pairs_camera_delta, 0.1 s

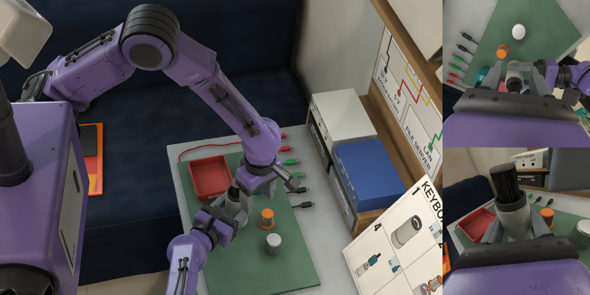R 39 138 1533, 55 -48 68, 83 43 -36, 55. L 83 120 1443, 0 66 75, -77 47 -42, 56. Camera 1314, 1 -66 -75

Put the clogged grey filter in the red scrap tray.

R: position x=+0 y=+0 z=+0 rotation rx=-0.1 ry=+0.0 rz=+0.0 grip=-10 | L: position x=-32 y=-48 z=-7 rotation rx=+0.0 ry=-0.4 rz=+0.4
